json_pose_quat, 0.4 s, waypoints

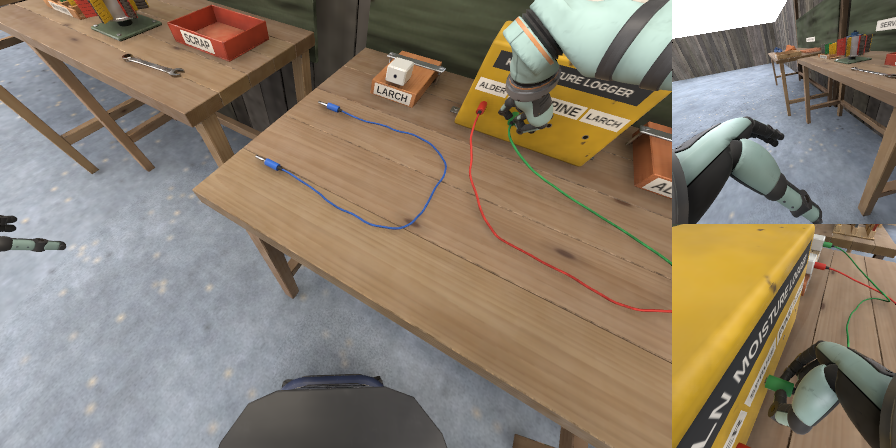R 667 -373 54, 60 -7 -80, -58 -72 -38, 3, tips 12 27 90, 15 47 92, 6 38 53. L 426 431 51, 54 -21 -81, -39 -92 -3, 81, tips 13 10 103, 18 -89 104, 3 -89 105. Base. Camera 246 -1 358, 52 -3 -85, -3 -100 1
{"right": {"position": [0.667, -0.373, 0.054], "rotation": [0.088, -0.875, 0.364, -0.307], "gripper": 0.003, "thumb": [0.012, 0.027, 0.090], "index": [0.015, 0.047, 0.092], "middle": [0.006, 0.038, 0.053]}, "left": {"position": [0.426, 0.431, 0.051], "rotation": [0.050, 0.932, -0.195, 0.302], "gripper": 0.081, "thumb": [0.013, 0.010, 0.103], "index": [0.018, -0.089, 0.104], "middle": [0.003, -0.089, 0.105]}, "base": [0.000, 0.000, 0.000]}

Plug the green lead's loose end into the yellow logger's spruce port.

{"right": {"position": [0.674, -0.377, 0.053], "rotation": [0.088, -0.875, 0.363, -0.307], "gripper": 0.000, "thumb": [0.019, 0.052, 0.071], "index": [0.022, 0.021, 0.067]}, "left": {"position": [0.427, 0.431, 0.051], "rotation": [0.045, 0.933, -0.190, 0.301]}, "base": [0.001, 0.001, 0.000]}
